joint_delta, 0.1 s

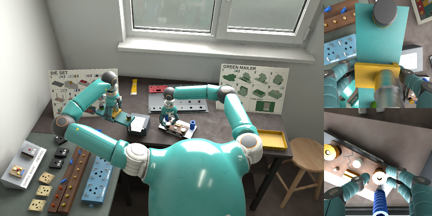R joints 116 30 -89 79 97 -77 -16, 521 36 813, 0 0 -100, 3 100 0, 30, tips 0 -24 145, 12 23 147, -12 23 147. L joints 105 93 -62 110 -74 98 11, 455 334 989, 0 0 -100, 84 -54 0, 65, tips 0 41 145, 12 -41 146, -12 -41 146. Torso joints 396. Base. Camera -542 209 1979, 71 -9 -69, -12 -99 1

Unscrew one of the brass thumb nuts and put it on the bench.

R507501490503508508787499t500500500i500500500m500500500 L504500503499503506501485t500453481i500540488m500540489 B500500500
